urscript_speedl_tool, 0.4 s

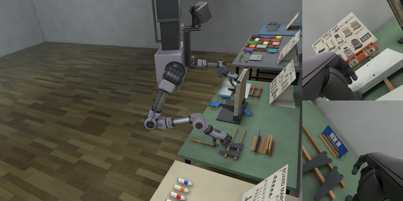R 351 1009 1142, 23 96 -17, 96 -25 -14, 29, tips 15 16 109, 24 77 109, 5 44 74, -11 40 66, -27 37 60. L 705 1046 2015, 31 94 -15, -85 35 41, 24, tips 15 -27 124, 22 -66 126, 5 -66 125, -11 -40 66, -27 -38 59. Base. Camera 1095, -5 49 87, 99 10 0

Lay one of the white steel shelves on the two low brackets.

speedl(in_tool([0.000, 0.000, 0.000, 0.00, 0.00, 0.00]), a=5) # right
rq_move(178) # right
set_thumb([0.000, 0.000, 0.000]) # right
set_index([0.000, 0.000, 0.000]) # right
set_middle([0.000, 0.000, 0.000]) # right
set_ring([0.000, 0.000, 0.000]) # right
set_little([0.000, 0.000, 0.000]) # right
speedl(in_tool([-0.001, 0.001, 0.038, 0.00, 0.00, 0.00]), a=5) # left
rq_move(191) # left
set_thumb([0.000, 0.000, 0.000]) # left
set_index([0.000, 0.000, 0.000]) # left
set_middle([0.000, 0.000, 0.000]) # left
set_ring([0.000, 0.000, 0.000]) # left
set_little([0.000, 0.000, 0.000]) # left
set_base([0.000, 0.000, 0.000])
